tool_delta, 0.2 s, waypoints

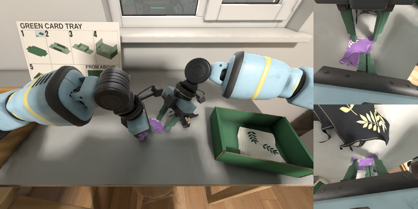R 26 356 257, -46 85 -26, 49 0 -87, 46. L -24 357 228, 33 94 11, 27 2 -96, 2. Base. Head 0 46. Camera 1153, 0 71 70, 100 0 0

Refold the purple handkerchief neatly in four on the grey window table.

R510499515499502501501 L499500502500500500498 B500500500
